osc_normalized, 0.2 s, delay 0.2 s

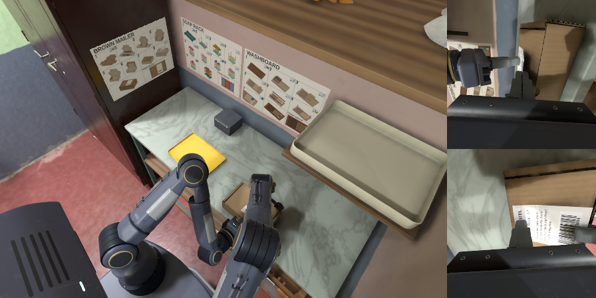R 568 -9 879, 22 0 -97, -97 0 -22, 0. L 473 -10 885, 97 0 -26, -26 0 -97, 0. Base. Camera 125 -199 1845, 44 41 -80, 69 -73 0

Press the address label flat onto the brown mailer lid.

[0.000, 0.000, 0.000, 0.000, 0.000, 0.000, 1.00, -0.007, 0.000, 0.001, 0.000, 0.000, 0.000, 0.78, 0.000, 0.000, 0.000]
